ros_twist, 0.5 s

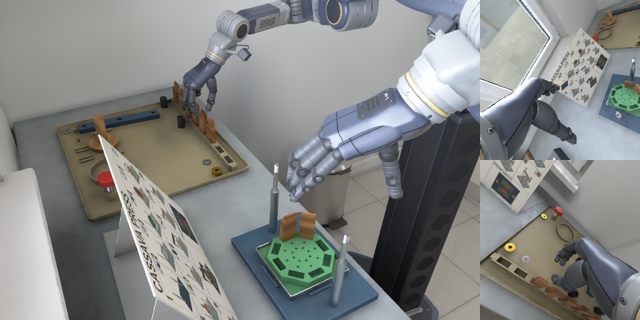R 451 -310 140, 0 0 -100, 98 22 0, 24, tips 14 27 124, 24 66 126, 7 66 125, -10 40 66, -21 39 60. L 446 374 392, 0 0 -100, -88 48 0, 96, tips 15 12 123, 21 -106 124, 4 -106 125, -13 -107 122, -28 -104 102. Base. Camera 704 712 725, -27 -76 -59, -94 34 -1

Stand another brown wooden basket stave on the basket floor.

right_twist: {linear: {x: 0.000, y: -0.002, z: -0.001}, angular: {x: 0.00, y: 0.00, z: 0.00}}
right_gripper: {position: 0.024}
right_thumb: {thumb_x: 0.000, thumb_y: 0.000, thumb_z: 0.000}
right_index: {index_x: 0.000, index_y: 0.000, index_z: 0.000}
right_middle: {middle_x: 0.000, middle_y: 0.000, middle_z: 0.000}
right_ring: {ring_x: 0.000, ring_y: 0.000, ring_z: 0.000}
right_little: {little_x: 0.000, little_y: 0.000, little_z: 0.000}
left_twist: {linear: {x: 0.000, y: -0.003, z: 0.001}, angular: {x: 0.00, y: 0.00, z: 0.00}}
left_gripper: {position: 0.096}
left_thumb: {thumb_x: 0.000, thumb_y: 0.000, thumb_z: 0.000}
left_index: {index_x: 0.000, index_y: 0.000, index_z: 0.000}
left_middle: {middle_x: 0.000, middle_y: 0.000, middle_z: 0.000}
left_ring: {ring_x: 0.000, ring_y: 0.000, ring_z: 0.000}
left_little: {little_x: 0.000, little_y: 0.000, little_z: 0.000}
cmd_vel: {linear: {x: 0.002, y: 0.053}, angular: {z: -0.145}}
